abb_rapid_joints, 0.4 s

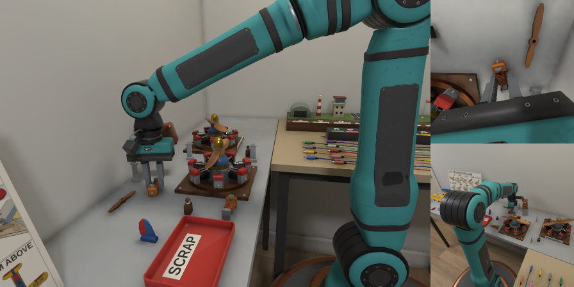R joints -60 -2 117 0 65 83, 337 470 19, 0 -1 -100, 39 92 -1, 21. Camera -307 548 341, 88 -34 -32, -37 -93 -3
MoveAbsJ [-59.6,-1.6,116.7,-0.2,65.1,82.9], vmax, fine, tool0;
g_MoveTo 21.3;

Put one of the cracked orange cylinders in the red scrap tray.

MoveAbsJ [-59.7,-2.8,114.0,-0.1,68.9,83.0], vmax, fine, tool0;
g_MoveTo 0.0;
